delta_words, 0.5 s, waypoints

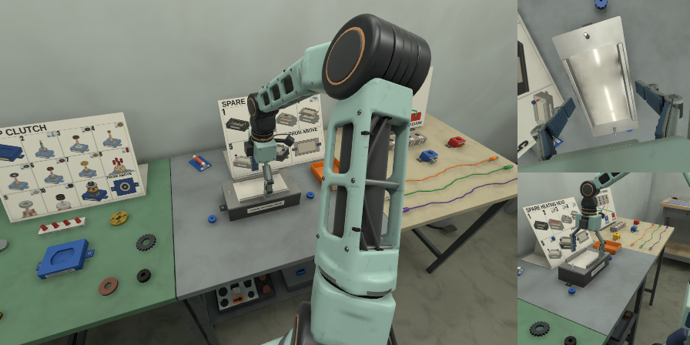R 7 558 570, -2 100 0, 30 0 -95, 128. Base. Camera 649, 0 67 74, 100 0 0

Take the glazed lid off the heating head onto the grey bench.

R down 11 tipaway 0 close 26 B500500500
